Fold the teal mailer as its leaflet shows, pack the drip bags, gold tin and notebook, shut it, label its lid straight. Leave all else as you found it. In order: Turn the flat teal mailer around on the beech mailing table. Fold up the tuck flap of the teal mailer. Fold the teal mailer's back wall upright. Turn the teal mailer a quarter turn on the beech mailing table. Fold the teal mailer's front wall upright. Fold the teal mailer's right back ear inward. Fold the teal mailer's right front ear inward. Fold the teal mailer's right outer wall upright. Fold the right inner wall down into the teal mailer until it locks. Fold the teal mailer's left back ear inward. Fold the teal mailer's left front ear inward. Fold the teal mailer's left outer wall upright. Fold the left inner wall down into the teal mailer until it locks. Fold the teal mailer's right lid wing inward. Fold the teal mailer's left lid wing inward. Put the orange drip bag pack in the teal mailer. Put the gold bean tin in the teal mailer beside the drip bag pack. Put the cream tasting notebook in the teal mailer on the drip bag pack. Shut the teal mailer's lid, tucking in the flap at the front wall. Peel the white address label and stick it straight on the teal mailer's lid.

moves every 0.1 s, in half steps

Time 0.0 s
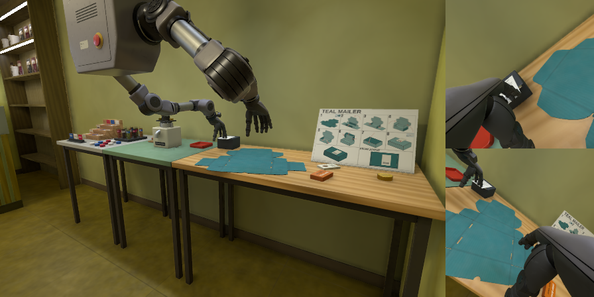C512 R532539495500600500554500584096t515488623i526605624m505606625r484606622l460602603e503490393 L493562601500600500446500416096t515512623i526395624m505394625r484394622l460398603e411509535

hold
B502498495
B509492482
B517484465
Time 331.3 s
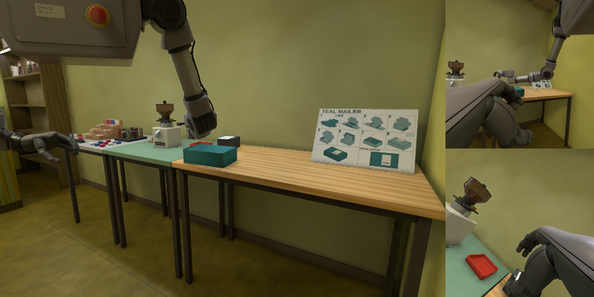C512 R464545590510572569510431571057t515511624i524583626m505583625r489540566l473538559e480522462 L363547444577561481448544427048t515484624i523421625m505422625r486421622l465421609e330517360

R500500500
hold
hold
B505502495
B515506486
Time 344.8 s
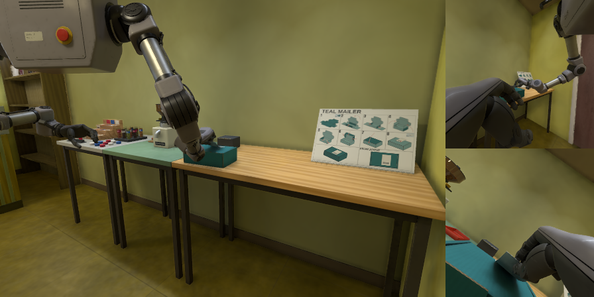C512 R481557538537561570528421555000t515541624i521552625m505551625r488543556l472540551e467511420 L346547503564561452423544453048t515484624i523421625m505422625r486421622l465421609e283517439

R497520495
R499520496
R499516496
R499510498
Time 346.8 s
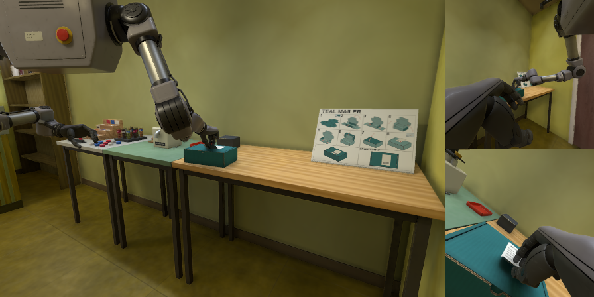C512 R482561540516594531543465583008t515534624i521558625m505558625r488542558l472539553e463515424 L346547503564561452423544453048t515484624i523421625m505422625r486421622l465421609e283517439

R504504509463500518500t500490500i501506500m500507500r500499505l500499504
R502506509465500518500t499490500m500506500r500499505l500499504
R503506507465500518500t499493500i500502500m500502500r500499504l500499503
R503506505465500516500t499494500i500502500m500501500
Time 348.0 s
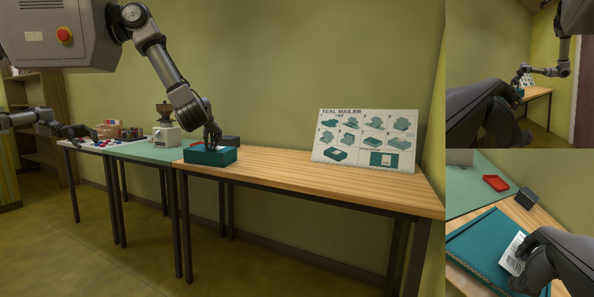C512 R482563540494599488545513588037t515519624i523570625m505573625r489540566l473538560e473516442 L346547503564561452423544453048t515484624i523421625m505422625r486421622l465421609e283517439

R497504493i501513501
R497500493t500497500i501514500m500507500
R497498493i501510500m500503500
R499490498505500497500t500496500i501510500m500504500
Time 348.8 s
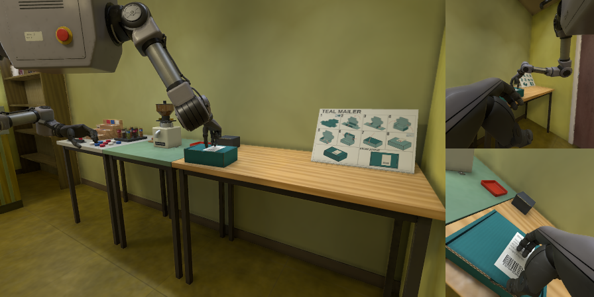C512 R482560540497600494545507589054t515514625i524585625m505581625r489540566l473538560e474514439 L346547503564561452423544453048t515484624i523421625m505422625r486421622l465421609e283517439

R512498526507500496500i500498500m500501500
R512502526507500497500t500495500i500502500m500504500
R512506519505500497500t500498500i500501500m500501500
R510512517505500497500t500497500i500503500m500503500
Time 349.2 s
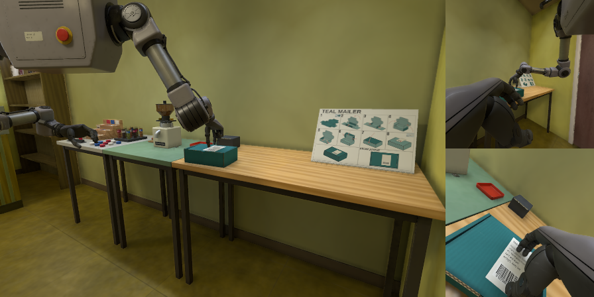C512 R485560545500600498545502589061t515509624i524584625m505585625r489540566l473538560e474516442 L346547503564561452423544453048t515484624i523421625m505422625r486421622l465421609e283517439

R505516512
R503516505
R501516502
R500514500
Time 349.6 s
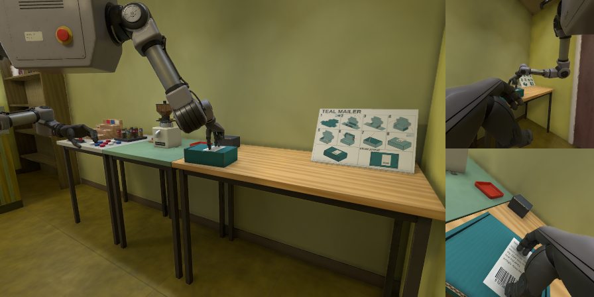C512 R486563547501600499545500589063t515508624i524586625m505586625r489540566l473538560e471517443 L346547503564561452423544453048t515484624i523421625m505422625r486421622l465421609e283517439

R500512500
hold
R499514496i500501501m500502501
hold
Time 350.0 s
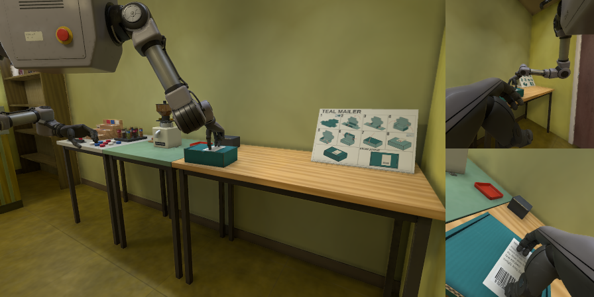C512 R486564547501600501545498589062t515508624i524585625m505584625r489540566l473538560e471517443 L346547503564561452423544453048t515484624i523421625m505422625r486421622l465421609e283517439

Ri500502501m500503501
R499512496498502501500m500503501
Ri500503500m500503501
R497510493498500500500m500503501
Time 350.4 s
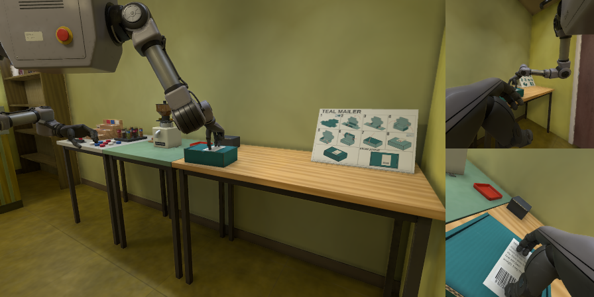C512 R486564547501600502546497589062t515508624i524585626m505585625r489540566l473538560e471517442 L346547503564561452423544453048t515484624i523421625m505422625r486421622l465421609e283517439

R498508491500500498500i500503500m500503501
R496506491i500503500m500503501
R496506491500500500500i500500499
R496504493502500500500i500499500
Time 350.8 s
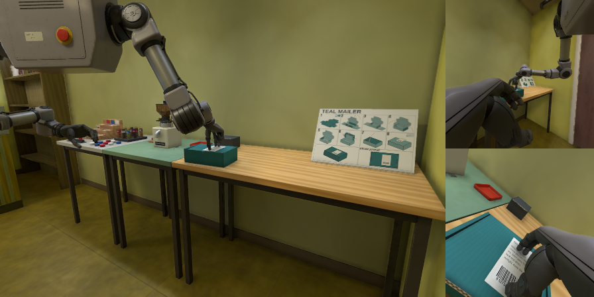C512 R485564547503600504546495589064t515509624i524588625m505588626r489540566l473538560e470517441 L346547503564561452423544453048t515484624i523421625m505422625r486421622l465421609e283517439

R496504491t500498501
R496502491t501497501m500499500
R497500493i500499500m500498499
R497498493t501497500
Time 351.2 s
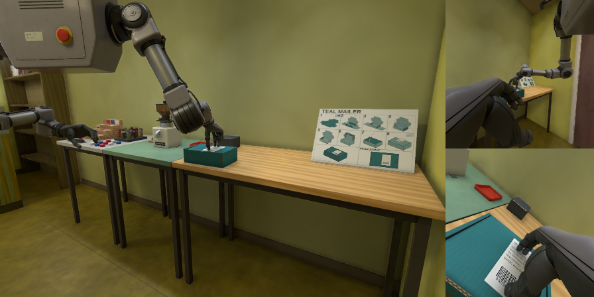C512 R485563545502600504546495589065t515507625i524587626m505588626r489540566l473538560e470517439 L346547503564561452423544453048t515484624i523421625m505422625r486421622l465421609e283517439

R497494493500500498500t500498500
R497486495t499500500m500499500
R497476497
R495466495
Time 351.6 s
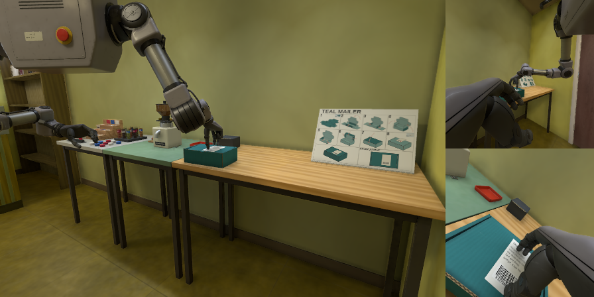C512 R484561544503600505546494589065t515506625i524586625m505586625r489540566l473538560e471516438 L346547503564561452423544453048t515484624i523421625m505422625r486421622l465421609e283517439

R493460486504500499500t500501500
R488458474509500496500
R482456465512500493500
R480464464512500493500
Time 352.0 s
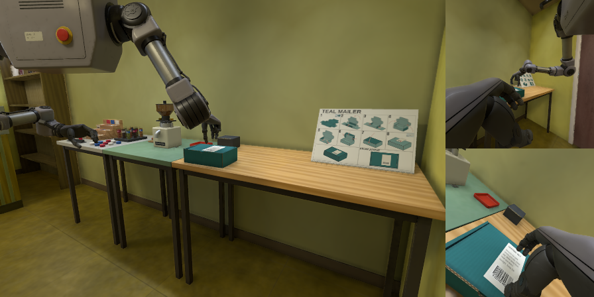C512 R482552540506599510545488588064t515507625i524586625m505586625r489540566l473538560e475512431 L346547503564561452423544453048t515484624i523421625m505422625r486421622l465421609e283517439

R482476471511500496500
R490488483507500497500
hold
hold
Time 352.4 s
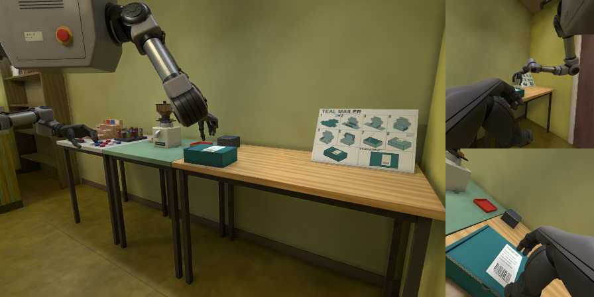C512 R479548536509598515545482588064t515507625i524586625m505586625r489540566l473538560e474510425 L346547503564561452423544453048t515484624i523421625m505422625r486421622l465421609e283517439

hold
hold
hold
R495498503502496500500i500501500m500501500
R490494506504490499500t500499500i500502500m500502500
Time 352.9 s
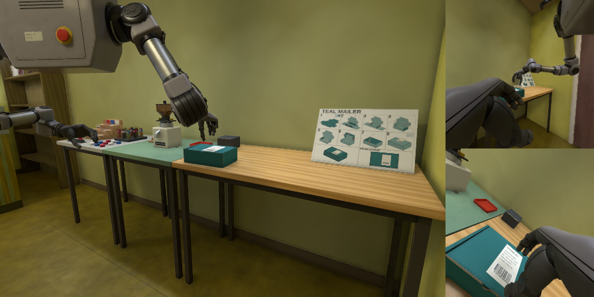C512 R479548536509598516544482588064t515507625i524586625m505586625r489540566l473538560e474509425 L346547503564561452423544453048t515484624i523421625m505422625r486421622l465421609e283517439

R481490510506482499500
R474486514509476498500t500497500i500503500m500503500
R469484517513472499500
R467484519513470499500t500497500i500502500m500502500
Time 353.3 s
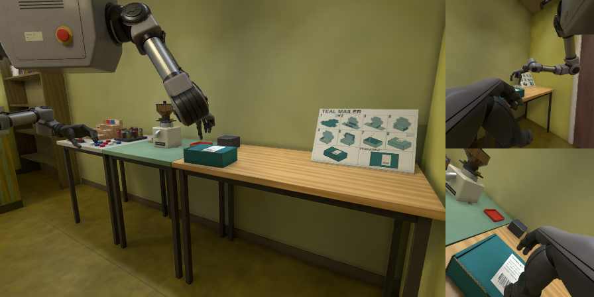C512 R474545539507597523529476592069t515505625i524589625m505589625r489540566l473538560e475508424 L346547503564561452423544453048t515484624i523421625m505422625r486421622l465421609e283517439

R465482518513468499500i500502500m500502500
R464480520515466499500t500497500i500503500m500503500
R467482519515468499500
R467482519513468499500t500497500i500502500m500503500
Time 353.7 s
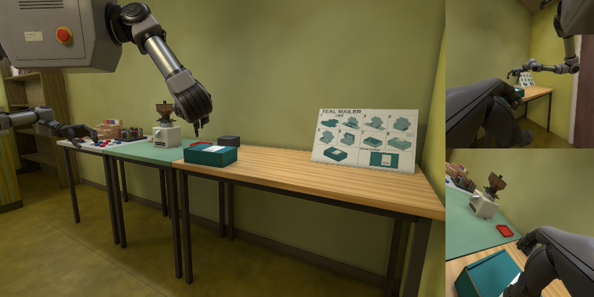C512 R467541544501594534507466594075t515502625i525592625m505592625r489540566l473538560e478506424 L346547503564561452423544453048t515484624i523421625m505422625r486421622l465421609e283517439

R467484517513470499500i500502500
R472486516511474498500t500498500m500502500
R478490513508478500500
R485492511506486499500
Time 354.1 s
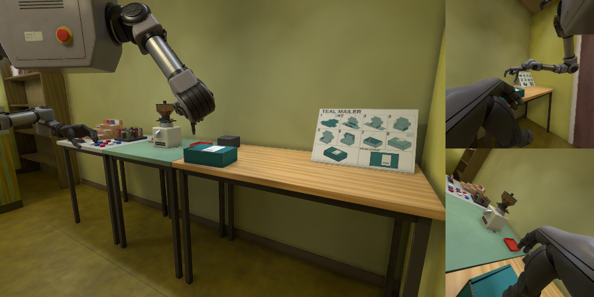C512 R460538547495591540488459591079t514500625i525594626m505594625r489540566l473538560e480506426 L346547503564561452423544453048t515484624i523421625m505422625r486421622l465421609e283517439

hold
R498498501502498500500
hold
hold
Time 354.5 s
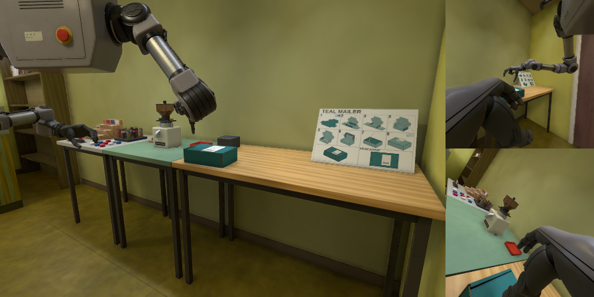C512 R460538548494591542485458589080t514499625i525594626m505594625r489540566l473538560e480506426 L346547503564561452423544453048t515484624i523421625m505422625r486421622l465421609e283517439

hold
B494504500
B483511500
R497502495 B471518499
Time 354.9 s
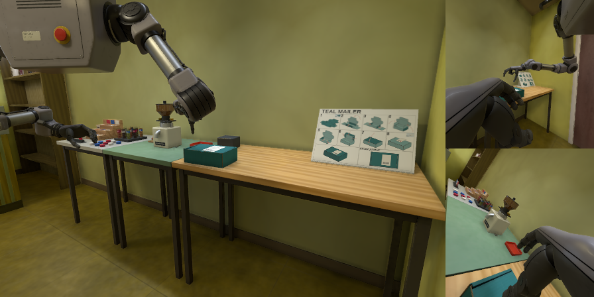C512 R458537546494591542486458589080t514499625i525594626m505594625r489540566l473538560e479505424 L345547501564561452423544453048t515484624i523421625m505422625r486421622l465421609e281517436

B460525499
B452530499
B447533499
B446533499
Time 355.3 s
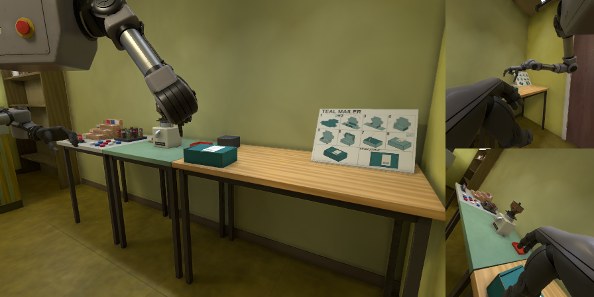C512 R446538526494591542486458590080t514499625i525594626m505594625r489540566l473538560e466505404 L332547482563561452423544453048t515484624i523421625m505422625r486421622l465421609e269517417

B448533499
B453530500
B461525500
B471518499
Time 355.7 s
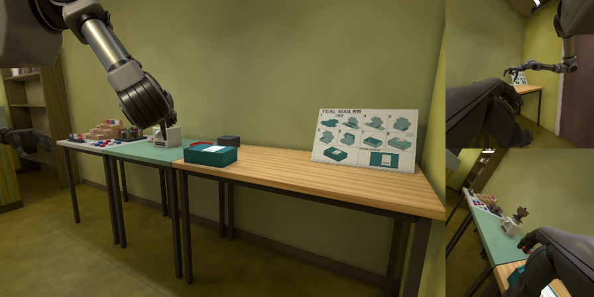C512 R433538506494591542486458590080t514499625i525594626m505594625r489540566l473538560e453505384 L319547462563561452423544453048t515484624i523421625m505422625r486421622l465421609e256517397

B482511499
hold
hold
hold
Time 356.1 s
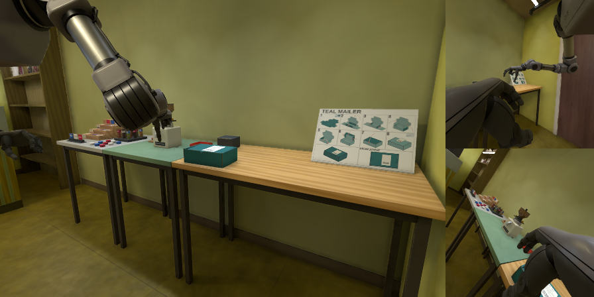C512 R430538501494591542486458590080t514499625i525594626m505594625r489540566l473538560e450506379 L316547457563561452423544454048t515484624i523421625m505422625r486421622l465421609e253517393

hold
hold
hold
hold
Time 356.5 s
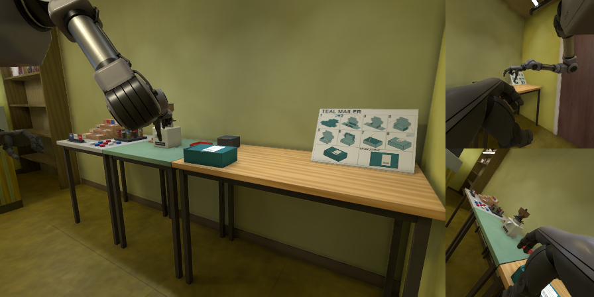C512 R430538502494591542486458590080t514499625i525594626m505594625r489540566l473538560e450505380 L316547458563561452423544454048t515484624i523421625m505422625r486421622l465421609e253517393

hold
hold
hold
hold
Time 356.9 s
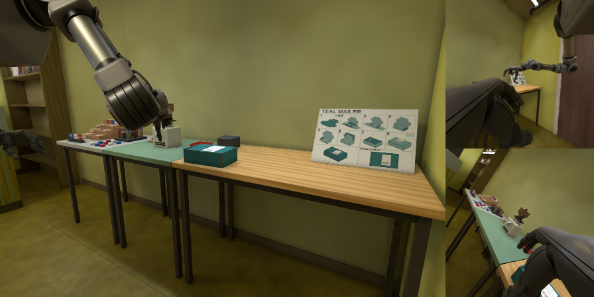C512 R430538502494591542486458590080t514499625i525594626m505594625r489540566l473538560e450505380 L316547458563561452423544454048t515484624i523421625m505422625r486421622l465421609e253517393

hold
hold
hold
hold
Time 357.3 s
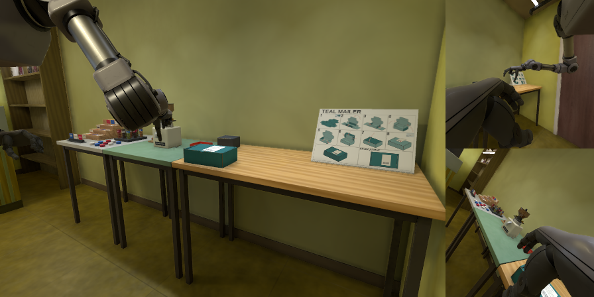C512 R430538501494591542486458590080t514499625i525594626m505594625r489540566l473538560e450505380 L316547458563561452423544454048t515484624i523421625m505422625r486421622l465421609e253517393

done
